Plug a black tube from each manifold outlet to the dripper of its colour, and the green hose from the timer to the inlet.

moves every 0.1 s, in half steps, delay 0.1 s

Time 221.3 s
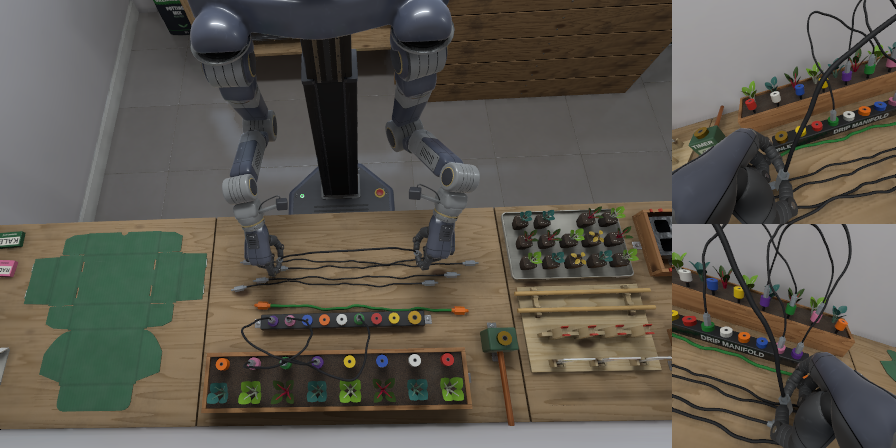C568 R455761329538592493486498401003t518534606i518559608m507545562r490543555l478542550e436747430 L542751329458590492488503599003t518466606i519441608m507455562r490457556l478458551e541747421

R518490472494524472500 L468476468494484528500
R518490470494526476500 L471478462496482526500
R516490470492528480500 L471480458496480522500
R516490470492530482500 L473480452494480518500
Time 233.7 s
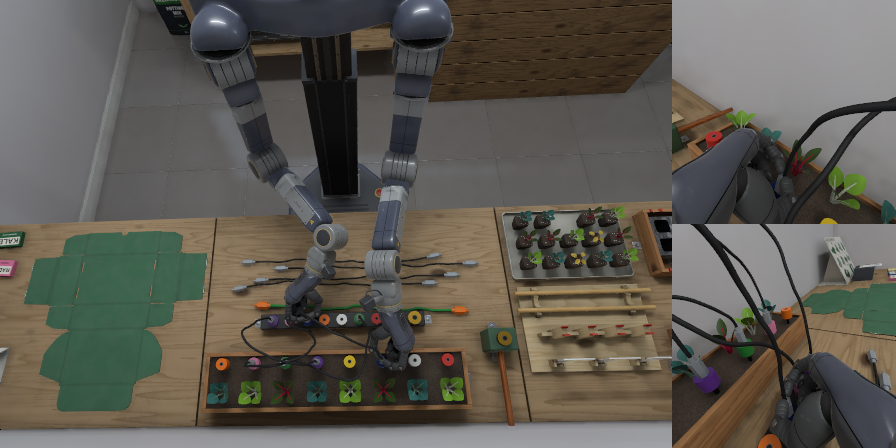C568 R472766291518570431403500475000t521539605i521558606m507545563r490543556l478542551e445743396 L518748264456568441421502561000t521463605i521443605m507456568r490460560l479460554e535737384

L502538502
L502540500t498490495m500500497l500499498
L504542500m500499498r499499498
L504544502
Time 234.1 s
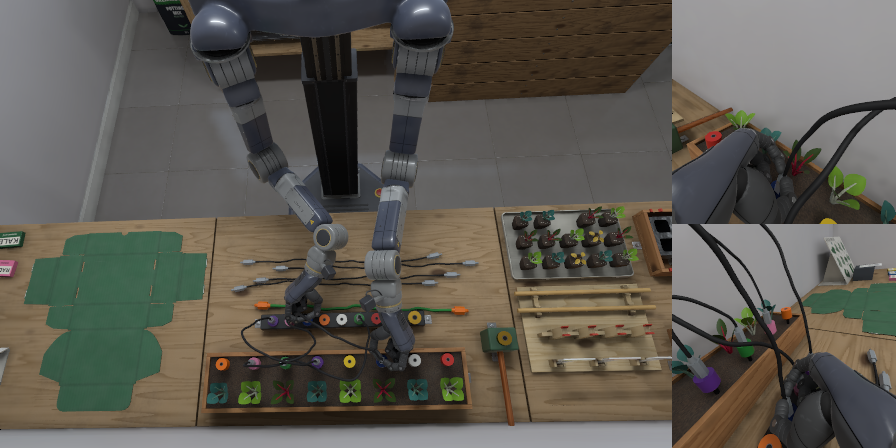C568 R472766291518570431403500475000t521539605i521558606m507545563r490543556l478542551e445743396 L518748264456567441421502561000t521463605i521443605m507456564r490459557l479459552e535737384

hold
hold
Lm500500499r500498499l500499499
hold
L502546502
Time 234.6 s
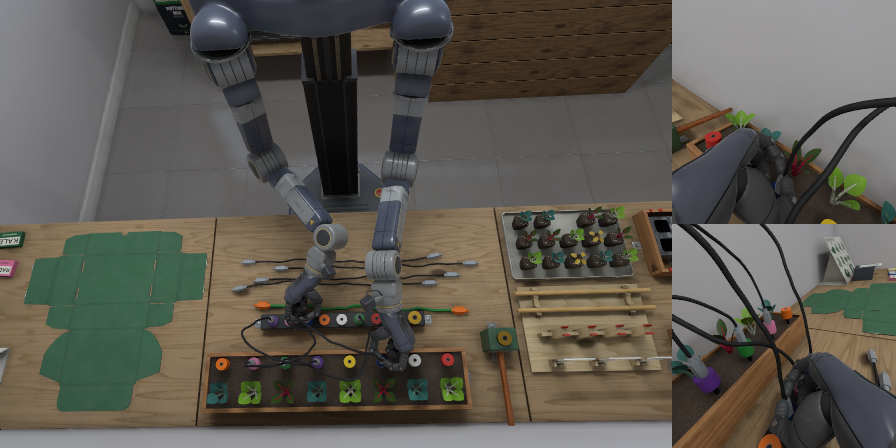C568 R472766291518570431403500475000t521539605i521558606m507545563r490543556l478542551e445743396 L518748264456567441421502561000t521463605i521443605m507455563r490457556l478458551e535737384

L504548504
L504550504
L502544502
L502544504
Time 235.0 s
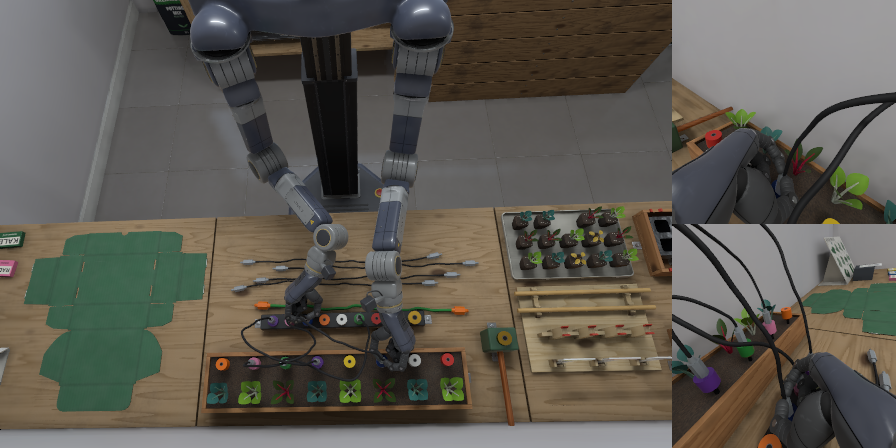C568 R472766291518570431403500475000t521539605i521558606m507545563r490543556l478542551e445743396 L518749264456567441421502561000t521463605i521443605m507455562r490457555l478458551e535737384

hold
hold
hold
R500512500t498507496i500492497r500499501 L502520502t498491496i500509497m500500501r500500501l500500501
R500500500t497500500i499498499m500499505r500498503l501498502 L500500502t497499499i499502499m500501505r500502504l501502504
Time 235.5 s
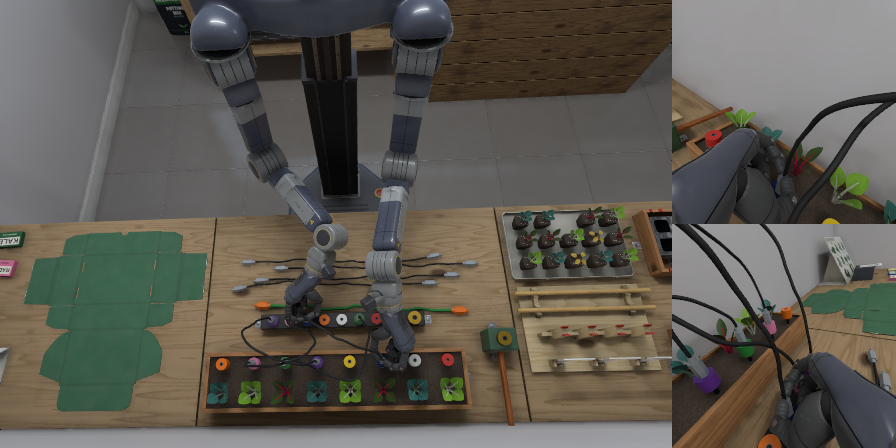C568 R472766291518570431403500475000t521539605i521558606m507545563r490543556l478542551e445743396 L518749264456567440421502561000t521463605i521443605m507455562r490457555l478458551e535737385

R500496500t497492501i498505501m500499506r500499505l500499504 L500498502t496507501i498494501m500501509r500502508l501502506
Rt497489503i498509502m500498508r500498506l500498505 L500498502t497510503i499489502m499499508r500502508l501502507
Rt498487503i498511502m499500507r500499504 Lt497511503i497489502m499500506l500501503
R498496504t499493501i497509501r500500502l500500502 L500498506t497509503i498494501m500500504r500501503l500500502
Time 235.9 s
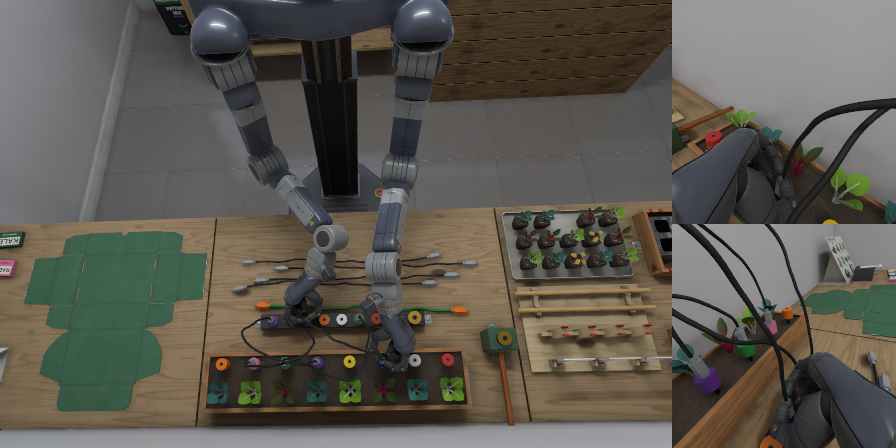C568 R472766291518571432403500475005t518533606i519561607m507543569r490541561l478540555e445743395 L518748263457569443421501561005t519467605i519439607m507456570r490459563l479460557e534737384

R498482502t500498499i497506500r500500502l501500502 L498482502t499503499l500500502
R496464504t500501499i498504500m500500501r500500502 L500466504t500499499
R494446516r500500502 L506448512r500500501
R490440534r500500502l500500502 L516440526e510500496
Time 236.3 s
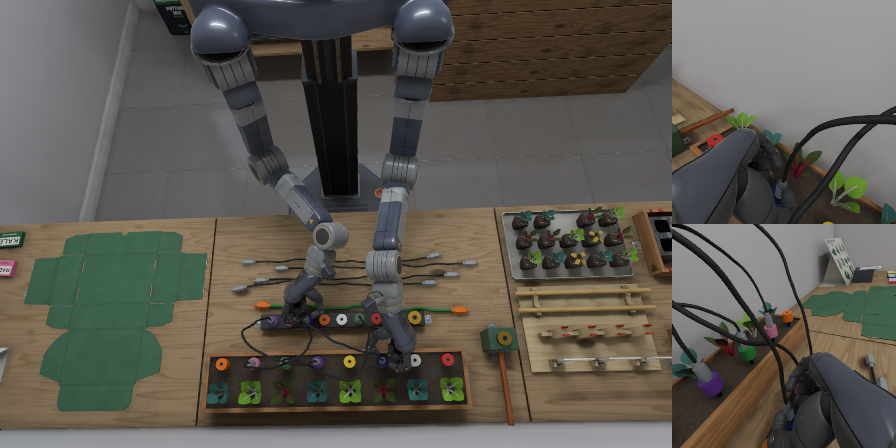C568 R472761292518571432403500475015t517527607i517570608m506544574r490541564l479539558e445743396 L519743264456569443421500561014t517474607i517433608m506456574r490460566l478461560e534736383

R477452562500496502500i500498500 L533448550
R461468581504492502500i500497500r500499501 L547468575502502498500
R445484579508488504500i500497500 L547484589502504498500
R437496565512484508500i500498500 L541494595504506496500
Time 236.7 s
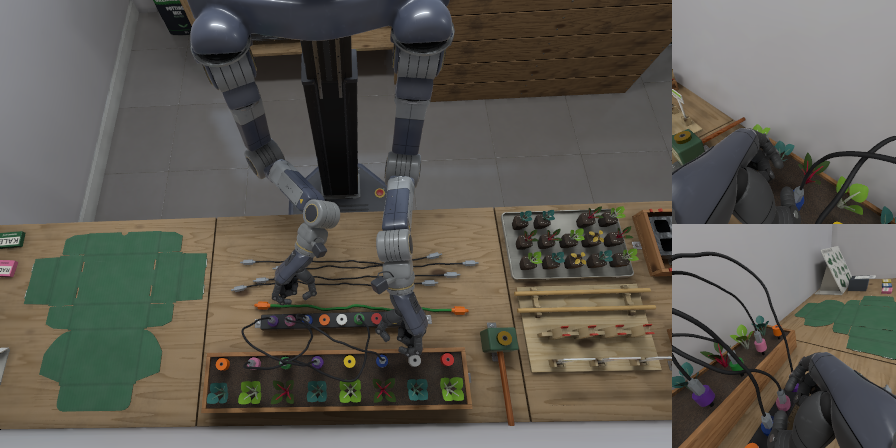C568 R465751305520573434404500471014t517527607i517568608m506543574r490540566l478539559e439747408 L527734276457570443421501561014t517473607i517433608m507456574r490460566l478461560e538741391

R447502543516480516500 L539506595506508490500
R462504528518480522500 L537512590510510484500
R470506520520480524500 L535516580514514478500
R474506518520480524500 L533516570516516474500
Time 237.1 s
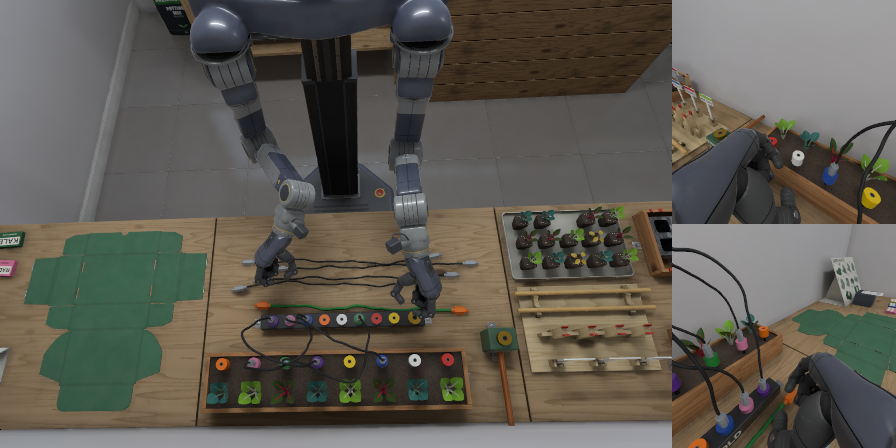C568 R455752314519581445409494459013t517527607i517567608m506543574r490540566l478539560e436748415 L534735294459575448424504565014t517473607i517433608m507456574r490460566l478461560e540745402

R478504518518480524500 L527518560516516472500
R478504518518480524500 L523516550516516472500
R478504516520480524500 L521516544516516472500
R480506516520480524500 L521516538514514472500
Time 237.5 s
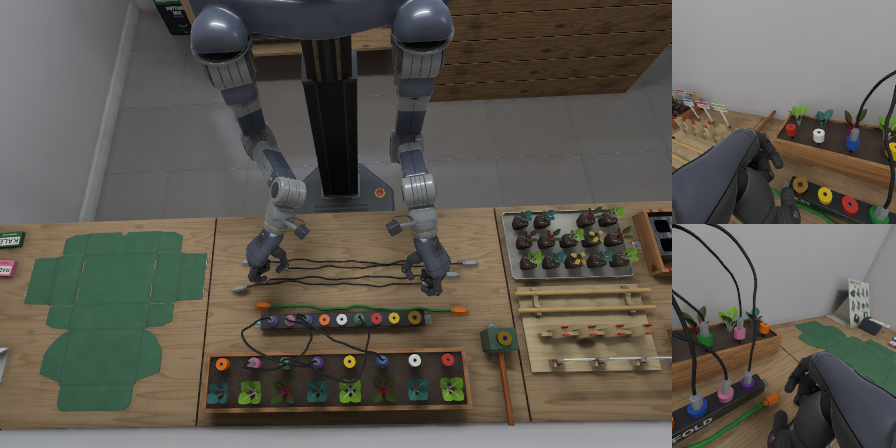C568 R450753318511591460419485444013t517527607i517567608m506543574r490540566l478539560e436748417 L541739308471588462434510574014t517473607i517433608m507456574r490460566l478461560e542747409

R480506514518482524500 L520516534514514472500
R480506516518482524500 L518514534516514470500
R482504516518480524500 L518514530516514470500
R482504516518480524500 L516516528514514472500
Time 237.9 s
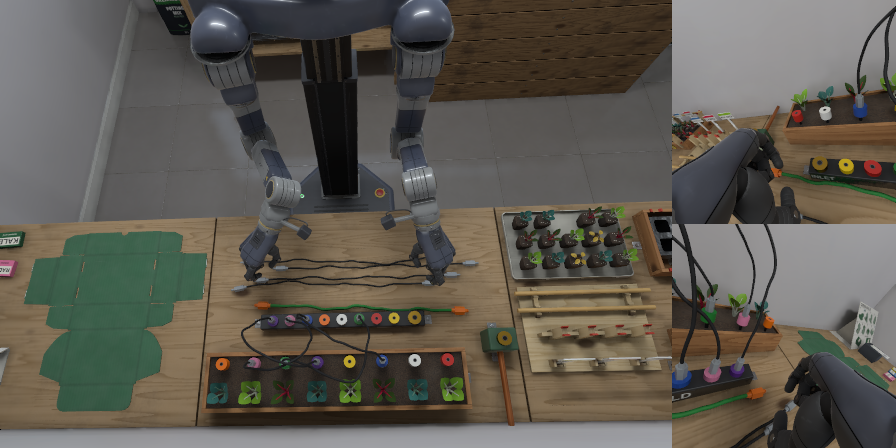C568 R445755322498597474431480430013t517527607i517567608m506543574r490540566l478539560e436748418 L546743316488596475445514582014t517473607i517433608m507456574r490460566l478461560e542747412

R482506514518482526500 L516516528514514472500
R482506514518482526500 L516516526514514472500
R484506514520480524500 L514516524514514472500
R484506516520480524500 L514518524514514470500
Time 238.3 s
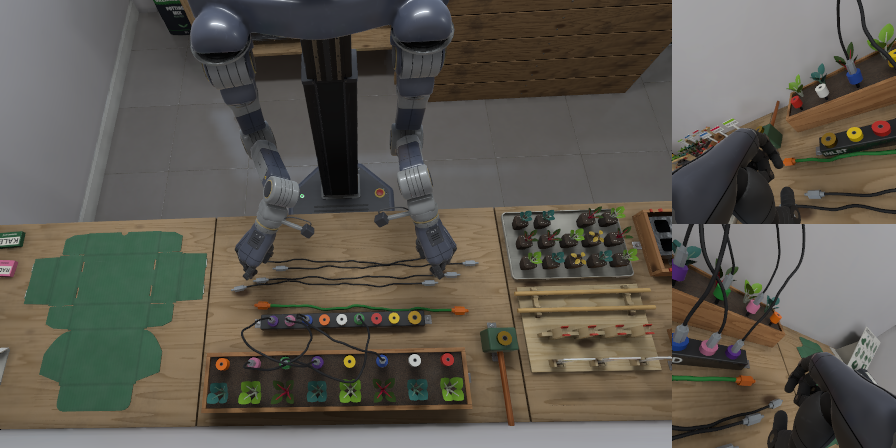C568 R440756325482597486447479418013t517527607i517567608m506543574r490540566l478539560e435748418 L550747322507599487457515589014t517473607i517433608m507456574r490460566l478461560e542747415

R484506516518482524500 L514518522514514470500
R484506516518482524500 L514516522514516472500
R484508514518480524500 L512516520514516472500
R484508514518480526500 L512518520514514470500
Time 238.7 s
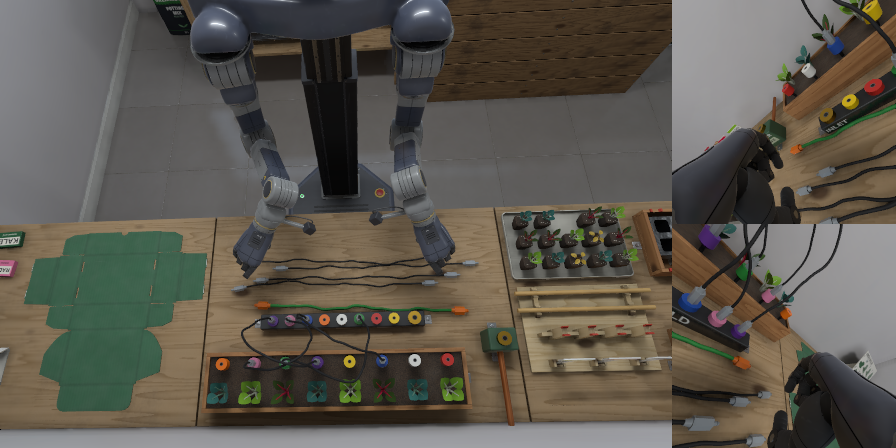C568 R436757328466594496463483409013t517527607i517567608m506543574r490540566l478539560e435748419 L554751327528596496471513595014t517473607i517433608m507456574r490460566l478461560e542748419

R484508514518482526500 L512518520514512470500
R486508516518482524500 L512518520514514472500
R486508516518480524500 L512518520514514472500
R484506516518480524500 L512518518514514472500
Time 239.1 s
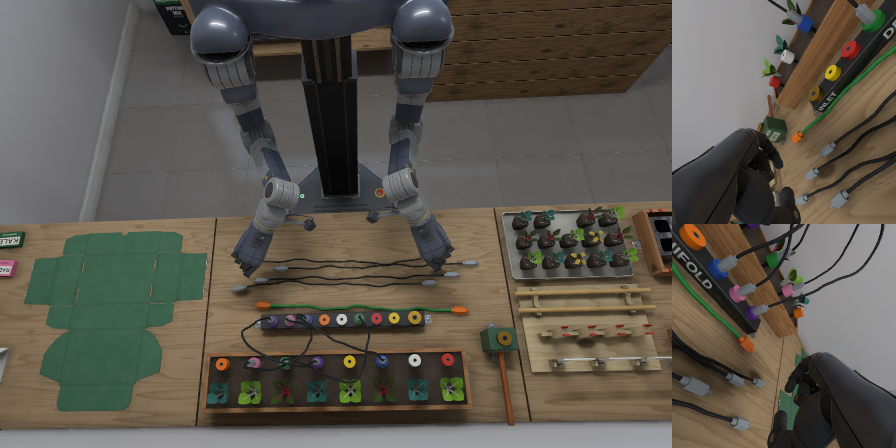C568 R432759331448586502480491403013t517527607i517567608m506543574r490540566l478539560e435748422 L558754332548588502483507598014t517473607i517433608m507456574r490460566l478461560e542748424

R484506514518482524500 L512518516514512472500
R486508514516484522500 L512516516512512474500
R488508512514484520500 L510516514510512478500
R490506512512486518500 L508514512510510480500
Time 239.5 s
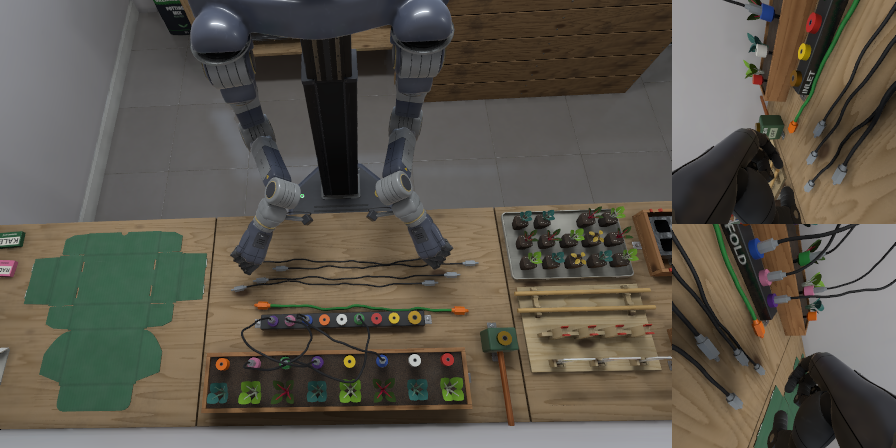C568 R427760335432573505496503400013t517527607i517567608m506543574r490540566l478539560e434747426 L561758335567574505494498600014t517473607i517433608m507456574r490460566l478461560e542747430

R494502510508492510500 L504508508506506488500
R498500504
hold
hold
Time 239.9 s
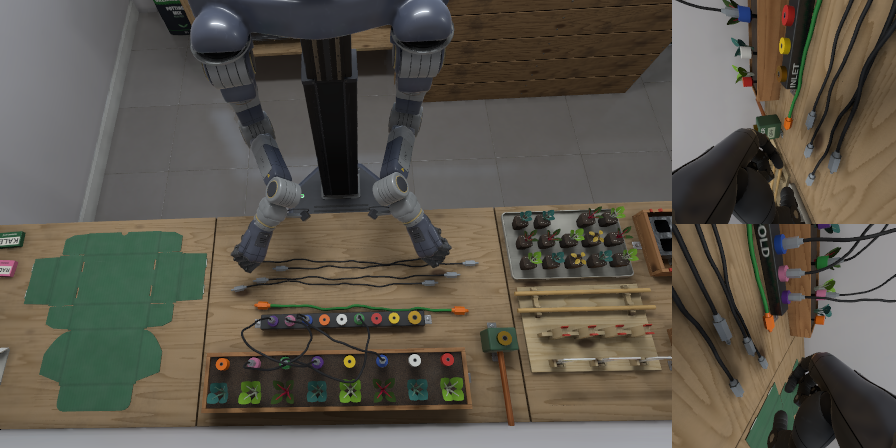C568 R426761336427568504501508400013t517527607i517567608m506543574r490540566l478539560e434747427 L562760337573568505498495600014t517473607i517433608m507456574r490460566l478461560e542747431

R498518502 L500516504500492500500
R498540502500498500500 L496536506500484500500
R498558502 L494556506500478500500
R498566500 L494566506500478500500
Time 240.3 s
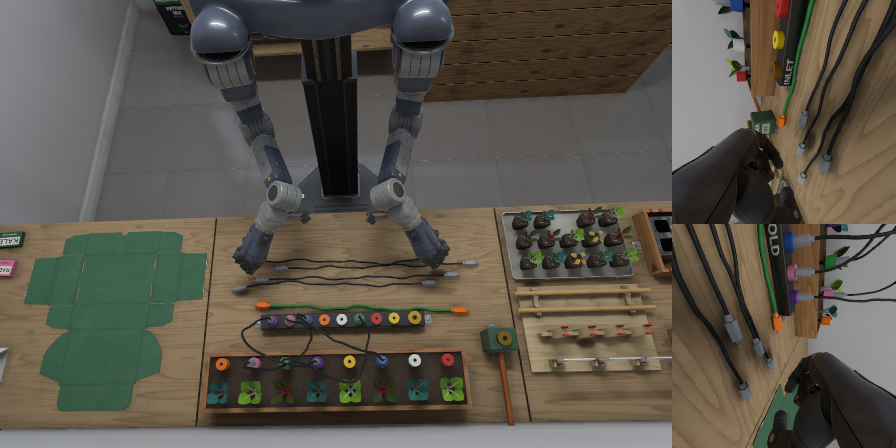C568 R426767336427568504502508400013t517527607i517567608m506543574r490540566l478539560e434747429 L562765337572568511490494599014t517473607i517433608m507456574r490460566l478461560e543747430

R498560502 L496562504498484500500
R500546502498498500500 L496548506498490500500
R500530502 L496528514500490500500
R500522504500500500500 L494510524500486500500
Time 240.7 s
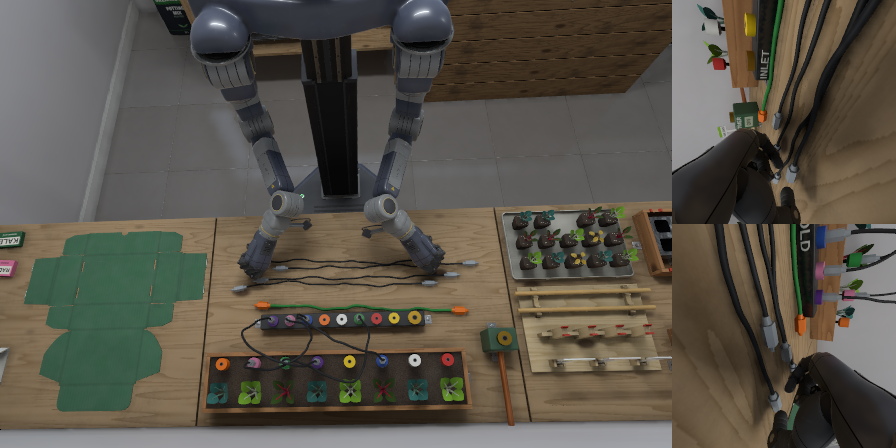C568 R426779335427568503503507400013t517527607i517567608m506543574r490540566l478539560e433747432 L561778339570568520477495597014t517473607i517433608m507456574r490460566l478461560e543747429

R500514502 L492502528500486502500
R500510502 L490500526500488500500
L494504516
L498510506
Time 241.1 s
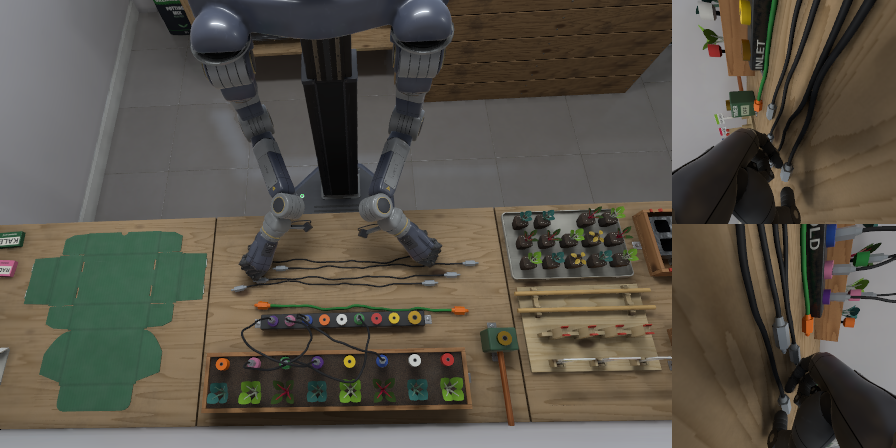C568 R426781336427568503502507400013t517527607i517567608m506543574r490540566l478539560e433747432 L559779344568569526469495595014t517473607i517433608m507456574r490460566l478461560e543747429

L500512502
L500510502i500501500
L500506502
hold
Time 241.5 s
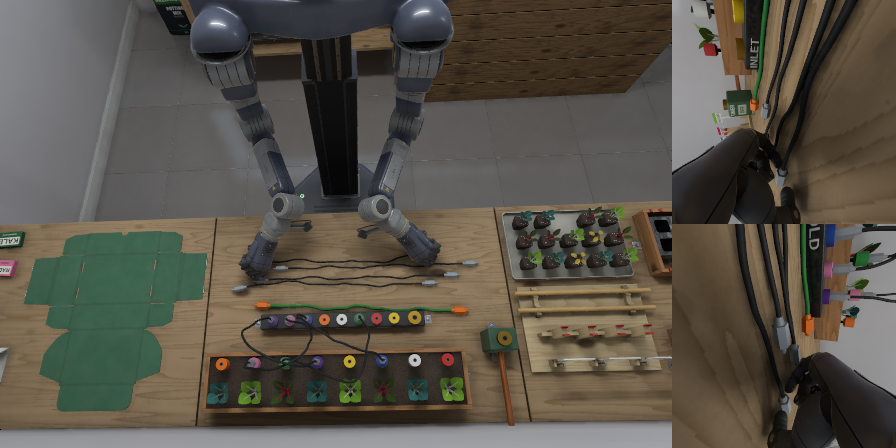C568 R426781336427568503502507400013t517527607i517567608m506543574r490540566l478539560e433747432 L559781344568569526469495595013t517473607i517433607m507456574r490460566l478461560e543747429

hold
Rt501507500i501495500 Lt501495500i501505501
Rt501509500
Rt500504500 L500502502502500502500i501505500
Ri501495500 L500504504i501506500
Rt500499500 Lt500499500
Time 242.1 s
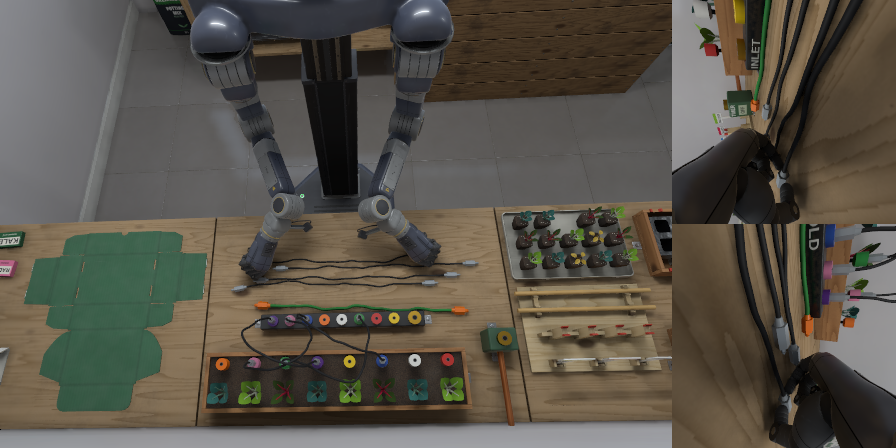C568 R426781335427568503502507400005t518534607i518564608m506543574r490540566l478539560e433747432 L559780343568569526469495595007t518468607i518436608m507456574r490460566l478461560e543747429

Ri500495500 Lt500499500i501505500
Rt500503500i500498500 Lt500498500i500501500
Rt500503498i500496498 Lt500497498i501505498
Rt502513492i503487493m500500498r500501498l501500498 Lt501487493i502514492m500500497r500500497l501500498
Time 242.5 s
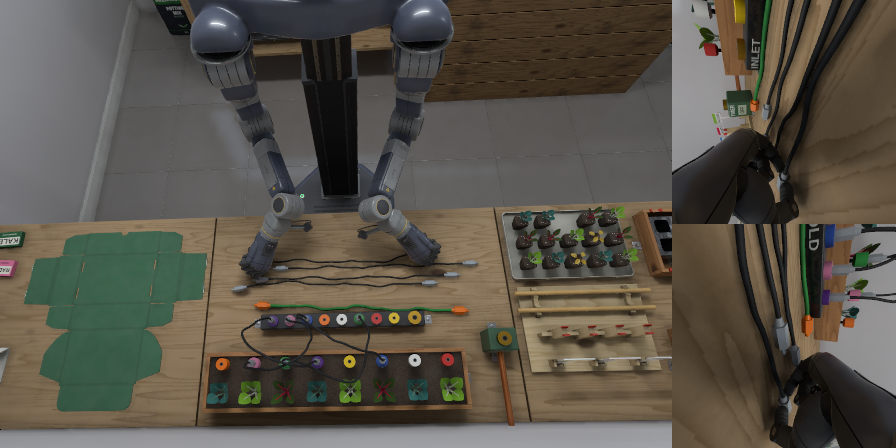C568 R426781335427568503502507400004t517533607i518561608m506543574r490540566l478539560e433747432 L559780343568569526469495595004t518467607i518439608m507456574r490460566l478461560e543747429

Rt503521486i505480486m500500497r500500497 Lt503480487i505521486
Rt503522486i505478486m500500497r500500497l501500497 Lt503479486i505521485m500500497r500500497l501500497
Rm500500497r500500497 Li505520487m500500497r500500497
Ri504480487m500500497r500500497l500500498 Lt502480488i504519488m500500497r500500497l501500498
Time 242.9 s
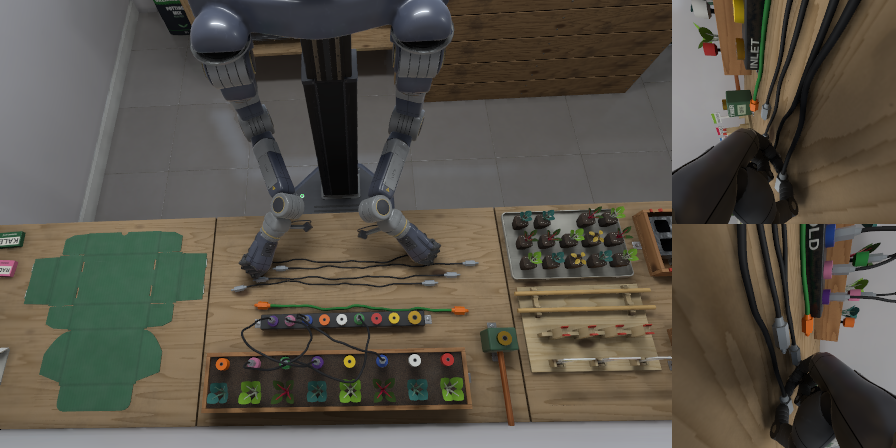C568 R426782336427568503502507400002t518535606i518560607m506543571r490540563l479539557e433747432 L559781344568569526469495595002t518466606i518441607m507456571r490460564l479460558e543747429

Rt502520487i504481488m500500497r500500497l500500498 Lt502481489i504518489m500500497r500500497l500500498
Rt502518488i504482489m500500497r500500497l500500498 Lt501483490i503517490m500500497r500500497l500500498
Rt501517489i503483490m500500497l500501498 Lt501485491i503516491m500500497l500500498
Rt501516490i503484490m500500497r500501497l500501498 Lt501486492i503515492m500500497r500499497l500499498
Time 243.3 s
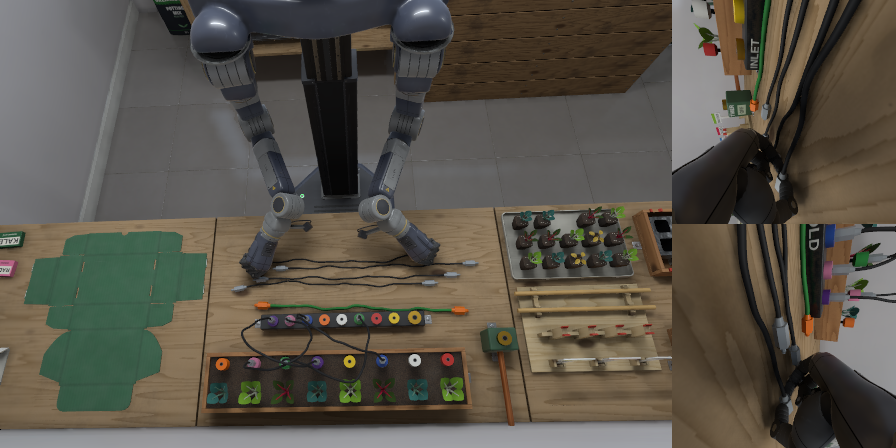C568 R426781336427568503502507400002t518535606i518560607m506543568r490540560l479540555e433747432 L559781344568569526469495595002t518466606i518441607m507456567r490460560l479460555e543747429

Rt501515491i503485491m500500497l500501498 Lt501487492i502513492m500500497l500499498
R500496502500500498500t501514492i503486492m500501498l500501498 L500496504500500502500t501488493i502512493l500499498
R502484502502500494500t501513492m500501498r499501499 L500484502498500506500m500499498r499499499l500499498
R502470502500500488500t500511493i502488493l500501499 L498470500496500512500t500491495i502510495
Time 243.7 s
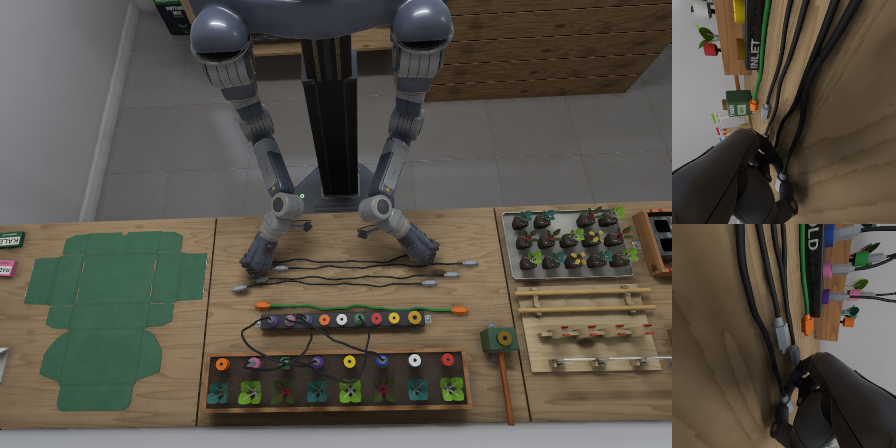C568 R426781336427569503502507400002t518535606i518560607m506544564r490541557l478541552e433747432 L559780344567570526469495595002t518466607i518441608m507456564r490459557l478459552e543747429

R504464502500502482500t500507496i502492496m500501499r500501499l500501499 L496464502494498518500t499495497i501506498r500499499l500499499
R506466502500502476500t499505497i501494497r500501499 L494464502494498522500t500496497i501505498r500499499
R506466500500502470500 L494466500492498528500
R506468502500502468500r500501499 L494468498490498530500t500496498i501504498r500498499
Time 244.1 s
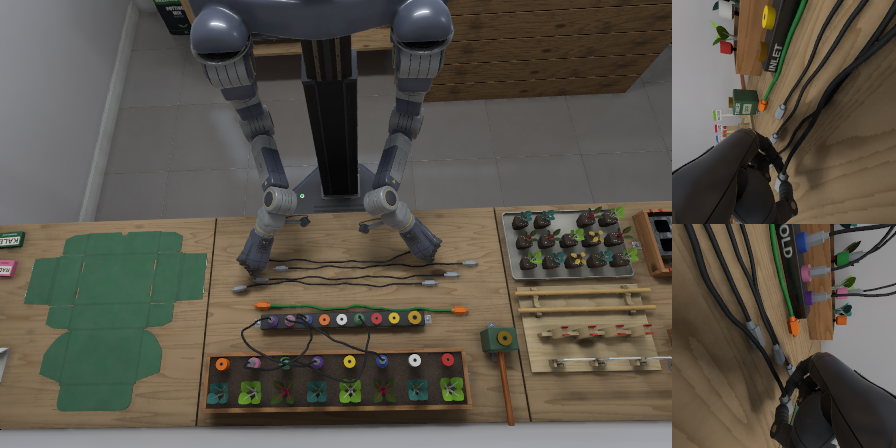C568 R427774336439579504503507400003t518534606i518559608m506545563r490542556l478542551e434747431 L557773344556580523469494595003t518466606i518442608m507455563r490458556l478458551e543747430

R506472502500502470500 L494472498490498528500
R506476500500502474500 L494476498492498526500
R504480500500502478500 L496482500494498522500
R504486502500502484500 L498488500496498514500
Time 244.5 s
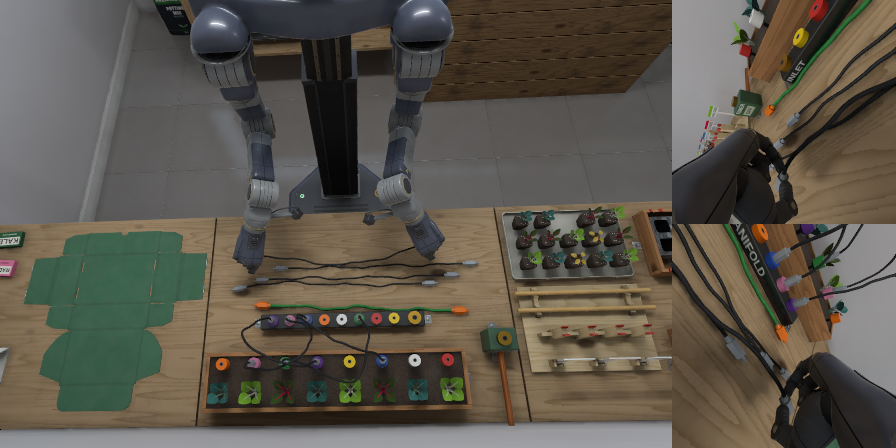C568 R429769335458590505503507400003t517534606i518559608m506545563r490543555l478542551e435747429 L555768343537591517469495595003t518466606i519442608m507455563r490457555l478458551e542747430

hold
L500498502
hold
hold
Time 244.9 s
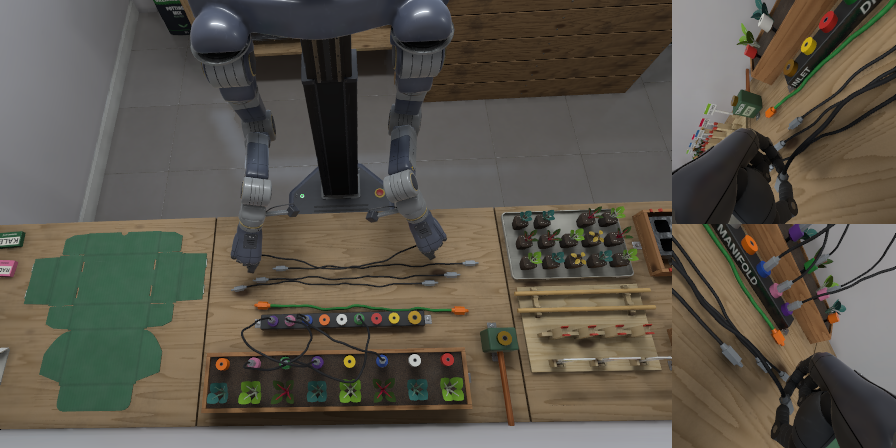C568 R430768336462592506502507400003t517534606i518559608m506545563r490543555l478542551e435747429 L555767343533593517469494595003t518466606i519442608m507455563r490457555l478458551e542747430

hold
hold
R510492498498502492500 L498496496496504510500
R522486492496504482500 L496492492494510520500
R532480490496508474500 L496490488492512526500
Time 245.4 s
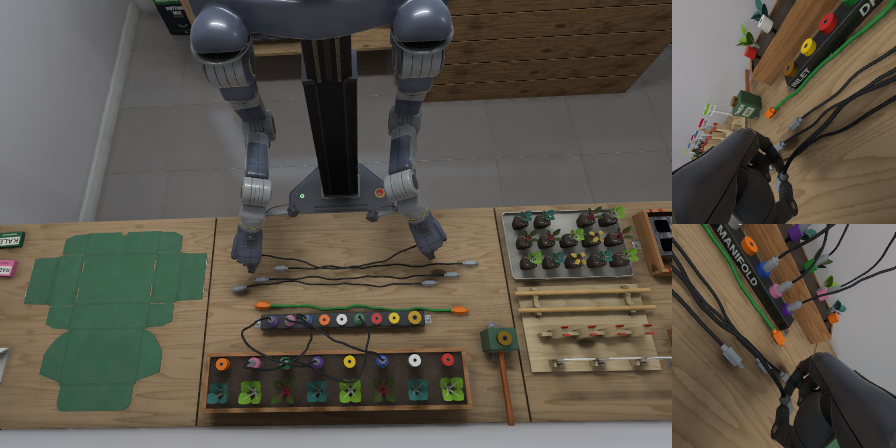C568 R431767335464593505502506400003t517534606i518559608m506545563r490543555l478542551e435747429 L555767342531594515470495595003t518466606i519442608m507455563r490457555l478458551e542747431

R538476489494510470500 L494490484492512530500
R542474487492510468500 L494488482490512534500
R542474487492512466500 L494488480490512536500
R542474485492514466500 L494488480488510536500
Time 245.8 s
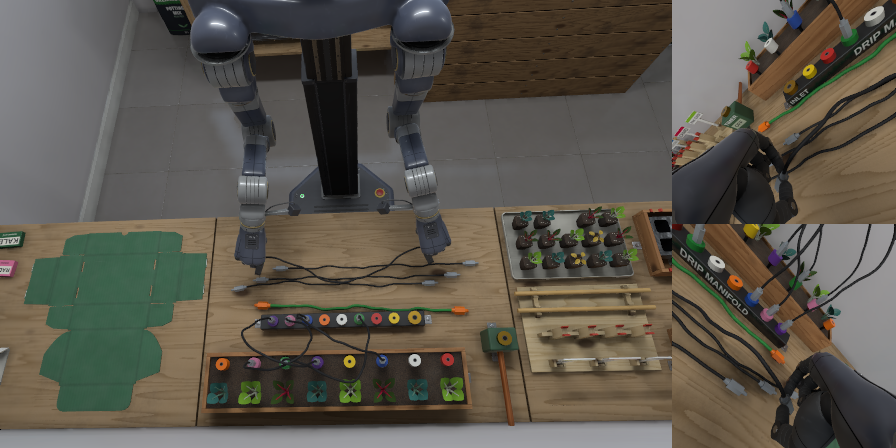C568 R440763332485599503496502400003t517534606i518559608m506545563r490543555l478542551e436748424 L553765338511599507480495598003t518466606i519442608m507455563r490457555l478458551e540747430

R544474485492514466500 L494488480488508534500
R544474485492514466500 L494488480490506534500
R544474485490516466500 L492490478490504534500
R544474485490516468500 L492490478490502534500
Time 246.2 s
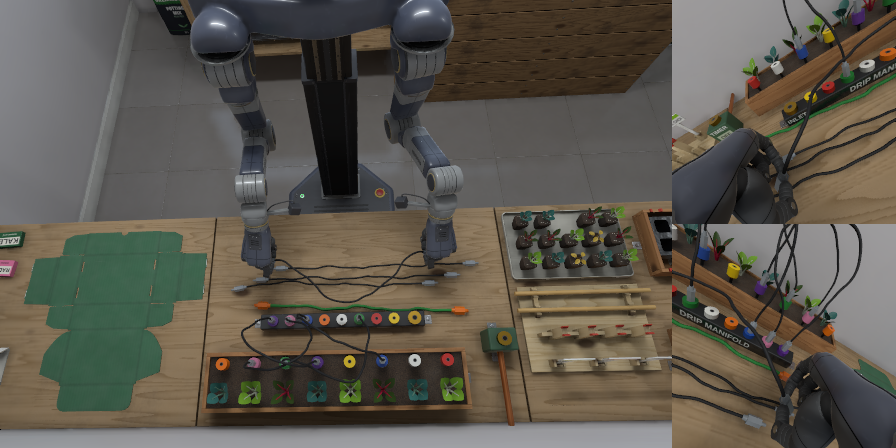C568 R450757328511599498485499401003t517534606i518559608m506545563r490543555l478542551e436748421 L551762333485599499488499599003t518466606i519442608m507455563r490457555l478458551e540748426

R544476485490518468500 L494488478492498534500
R542476483488520470500 L494488476492494532500
R542476481488522470500 L492490476492490530500
R542476479490522472500 L492490474494486530500
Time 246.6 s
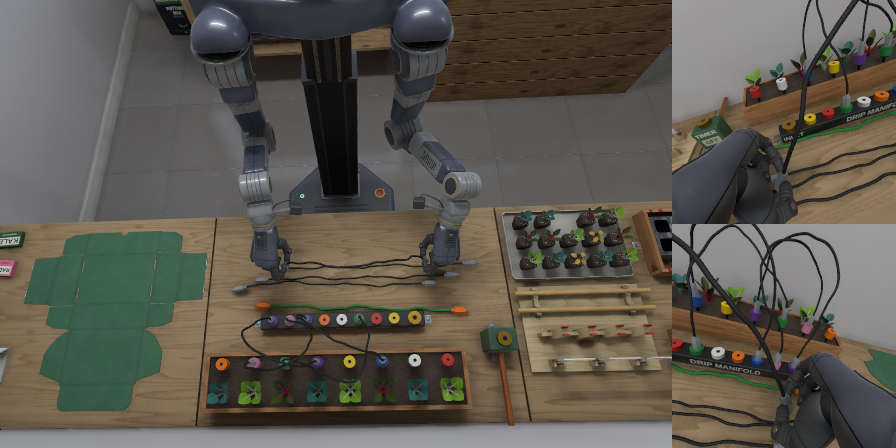C568 R461752324533593487471497404003t517534606i518559608m506545563r490543555l478542551e436748420 L549760327461592492486503599003t518466606i519442608m507455563r490457555l478458551e540748422

R542476473490524474500 L490490474494482528500
R546476463488526474500 L486488470494476526500
R549476453490526476500 L482488468494472524500
R549476443492524480500 L478488466494470520500
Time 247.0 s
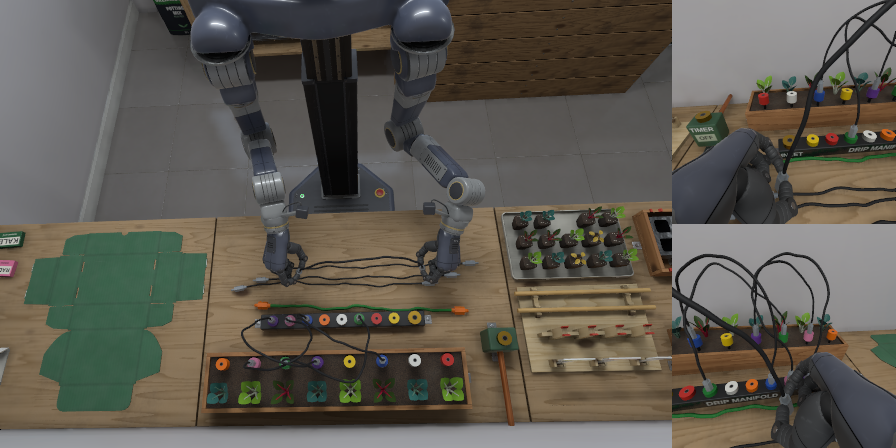C568 R471746316548583472454497411003t517534606i518559608m506545563r490543555l478542551e436748417 L546757320444581481472503596003t518466606i519442608m507455563r490457555l478458551e541748422

R547478435492524482500 L476488464494468516500
R545480429492522486500 L475488462494466514500
R545480423494520490500t501506497i501493496 L473488462494464510500
R543482419496520492500 L472490464496462508500
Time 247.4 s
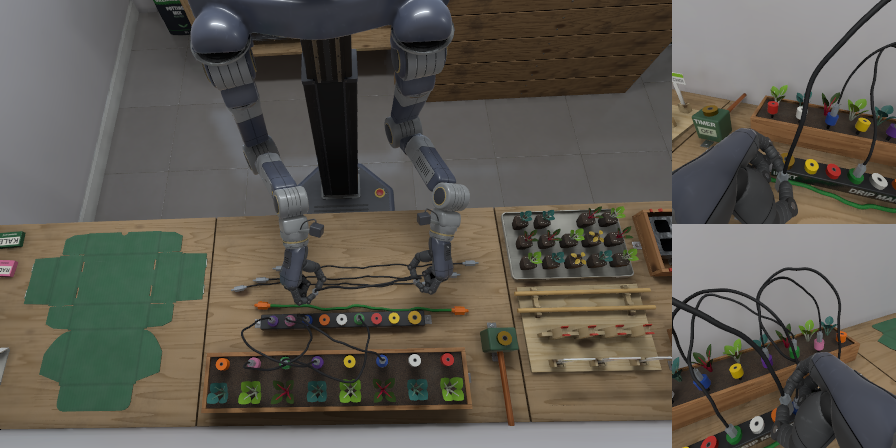C568 R482741301553575459439500421003t517534606i518559608m506545563r490543555l478542551e440745403 L541754311440572464450502587003t518466606i519442608m507455563r490457555l478458551e540748424

R541484417496518492500t501507497i502492496 L470492464496462506500
R541490413496518494500t501509496i502491495 L469496460496462504500
R541500413496516496500t501512494i502488494 L467502458496462504500
R539514417498514496500t501513493i502487493 L469516458496466504500t501496498
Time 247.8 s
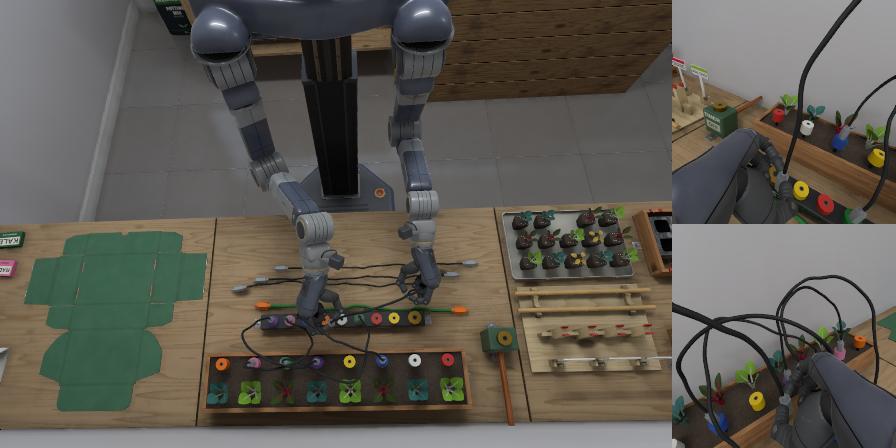C568 R493738279550570449427502432003t518534606i519559607m506545563r490543555l478542551e450736382 L534753300451567444426502567003t518466606i519442608m507455563r490457555l478458551e542748420

R535526426498514496500t502515492i503486492 L471528460496472504500
R525534448i503486492 L478534470496480502500
R512534472498504498500t502514493i503487493 L486534482498490502500
R504522490 L494520494
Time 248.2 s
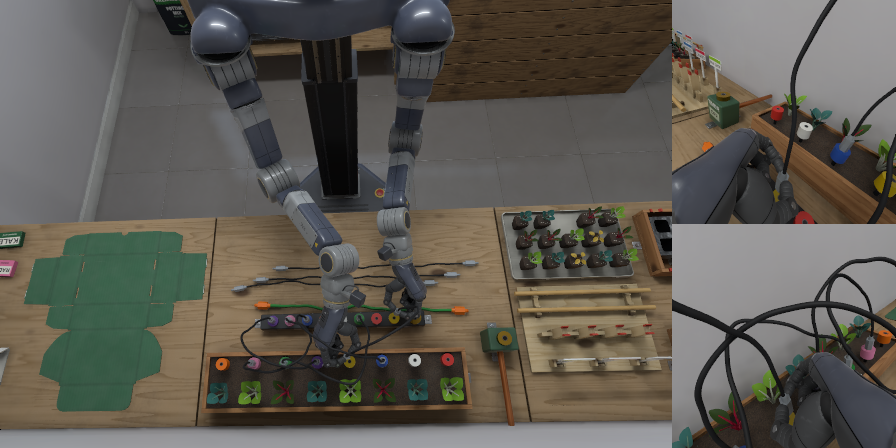C568 R500744264547569445422503437003t518534606i518559608m506545563r490543555l478542551e456729374 L528759292460564435415501553003t518467606i519442608m507455563r490457555l478458551e541747415

Rt501511494i501489494
Rt500506497i495494497
Rt501504498i495495497
hold
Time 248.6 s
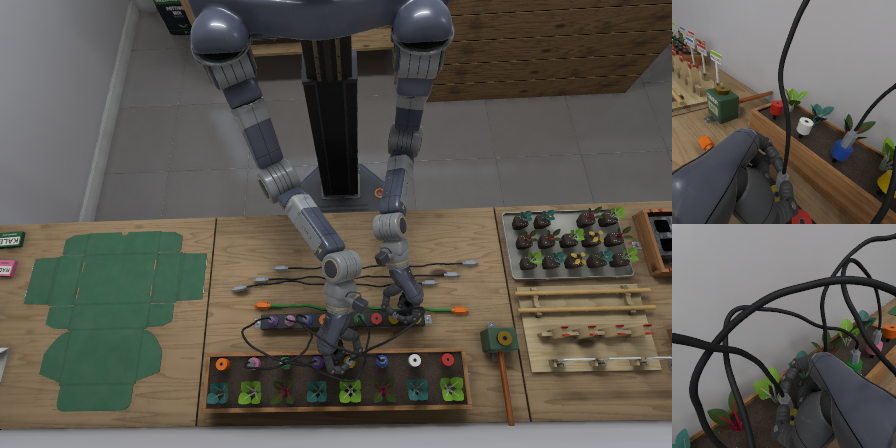C568 R501746264547568444422503438002t517535606i521559608m506545563r490543555l478542551e456728374 L528761291460564434415500552003t518467606i519442608m507455563r490457555l478458551e541747414

Ri501495497
Rt501505498i501496498r499500501
R498498502m500500501l501499501
Rt500504498
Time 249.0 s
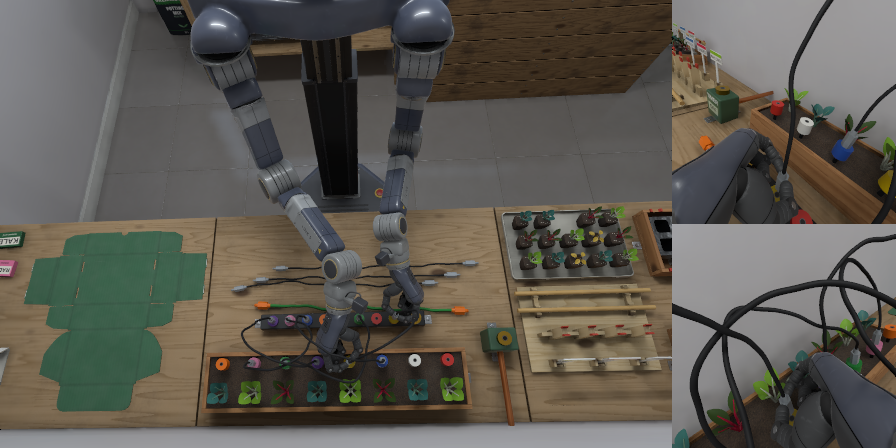C568 R500746264547568444422503438003t517534606i519559608m506545563r490543556l478542551e456729374 L528761291460564435415500552003t518467606i519442608m507455563r490457555l478458551e541747414

hold
R498498502t500505498
hold
hold
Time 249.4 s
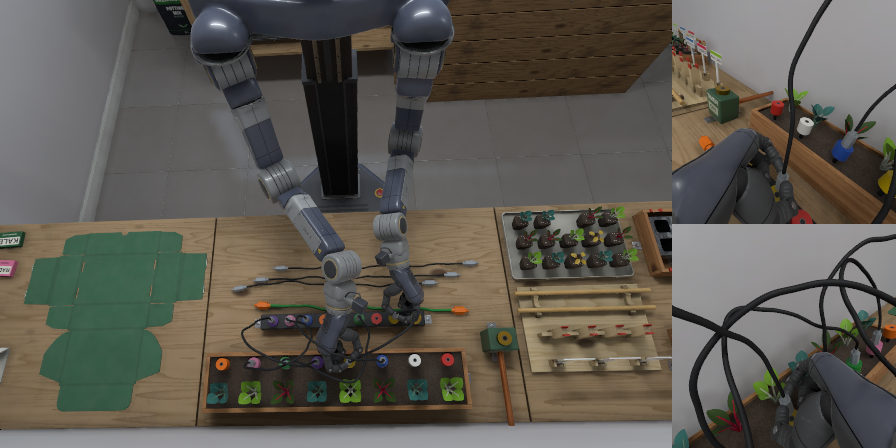C568 R500746263547568444422503438003t517534606i519559608m506545563r489543557l478541552e456729374 L528761291460564435415500552003t518467606i519442608m507455563r490457555l478458551e541747414

hold
hold
R500504502496500500500i501495497 L498502500502498488500
R500510504494500498500 L496504498504498478500
R500514504496500498500 L496506500502500484500
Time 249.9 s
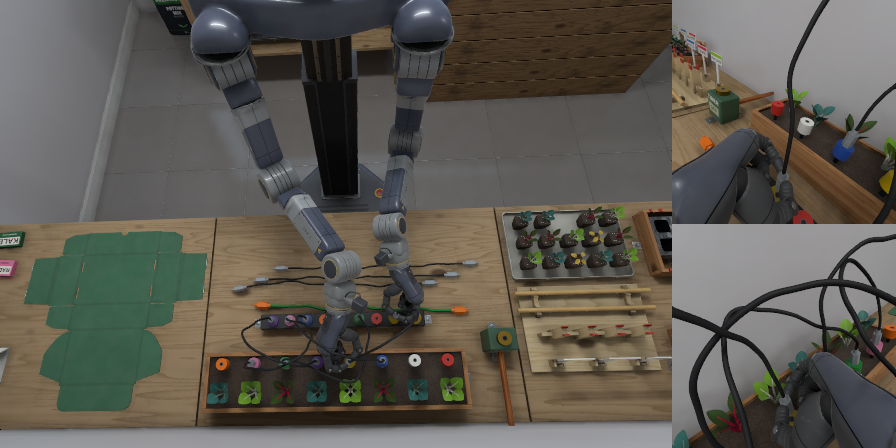C568 R500747263547568443422502438003t517534606i519559608m506545563r489543557l478541552e456729375 L528761291463566435415503552003t518467606i519442608m507455563r490457555l478458551e541747414

R498510504 L498508502
R500508504498500500500 L500510502
R500508502 L500508502
R500508502 L500508502
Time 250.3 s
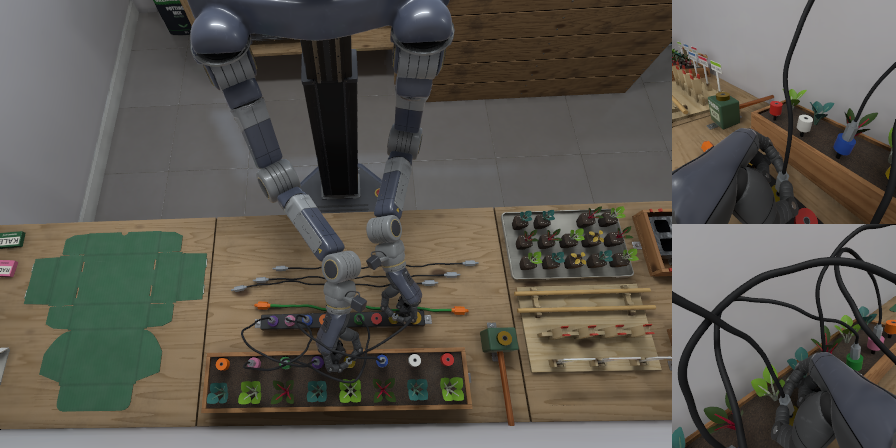C568 R500750264548566442422501438003t517534606i519559608m506545563r489543557l478541552e455730376 L528764290467569436415508552003t518467606i519442608m507455563r490457555l478458551e541747413

R498506502 L498510502
R498506502t499505497m500500499r500501499l500501499 Li500505498
Rt500507497i501494497 Lt500494498i501506497
Rt499508496i501492496 Lt500495498
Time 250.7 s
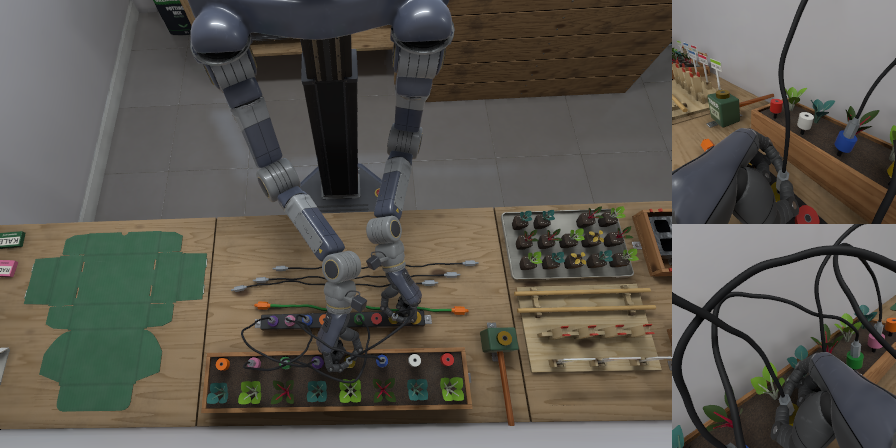C568 R500750264548566441422501438003t517534606i519559608m506545563r489543556l478542551e455730376 L528765291467569435415508552003t519467606i519442608m507455563r490457555l478458551e541747413

Rt500510495i501491495 Lt500494497
Rt500511494i502490494 Lt500493496i501507496
Rt500513494i502488494 Lt500491496i501508496
Rt501516491i503485491 Lt501488494i502512494r500500501
